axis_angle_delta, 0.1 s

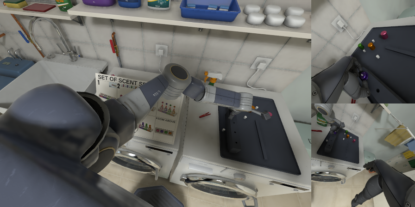R 344 -343 255, 0 0 -100, 100 0 0, 96, tips 15 -12 123, 21 106 124, 4 106 125, -13 107 122, -28 104 102. L 672 -18 58, 1 0 -100, -100 -3 -1, 19, tips 17 -23 106, 17 -70 107, 7 -44 75, -10 -40 66, -21 -39 60. Base. Head 39 52. Camera 92 46 676, 48 39 -79, 63 -78 0

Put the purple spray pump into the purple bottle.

right position: 0.0 0.0 0.0; rotation: -1.00 0.03 0.02 0.1; thumb: 0.0 0.0 0.0
left position: 0.0 0.0 0.0; gripper: 1.2; thumb: 0.0 -0.5 0.0; index: 0.0 0.5 0.0; middle: 0.0 0.0 0.0; ring: 0.0 0.0 -0.1; little: 0.0 0.0 0.0
base: 0.0 0.0 0.0
